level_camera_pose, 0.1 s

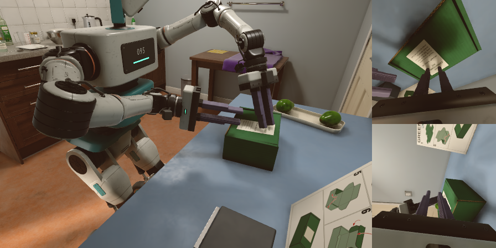R 154 282 568, 99 10 -14, -10 99 4, 25. L 261 325 608, 23 90 -36, 84 1 54, 26. Base. Camera 438, 0 48 88, 100 -1 0
R538570392599510486490599504025 L565581402523590464584501554026 B500500500

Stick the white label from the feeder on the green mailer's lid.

R539565381598510486490599504028 L560582404523590464584501554026
